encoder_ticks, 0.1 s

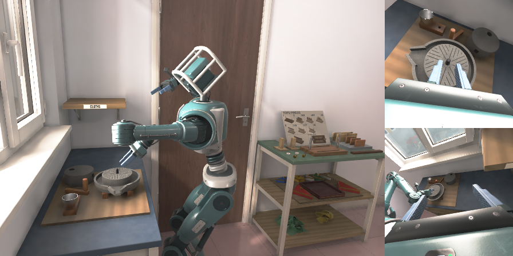R joints 75 91 -18 136 -59 66 26, 314 -213 446, 65 61 -47, 61 -77 -16, 110. L joints 95 37 -108 140 -134 110 131, 391 186 145, 64 36 -68, 49 -87 0, 30. Torso joints 362. Base. Camera -10 1323 624, 7 -97 -24, -100 -8 4
2902,3084,1846,3593,1373,2795,2347,110,3128,2466,823,3646,528,3304,3536,30,362,0,0,2048

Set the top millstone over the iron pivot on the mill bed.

2901,3086,1845,3595,1373,2792,2347,110,3190,2474,794,3610,552,3198,3418,68,363,0,0,2048
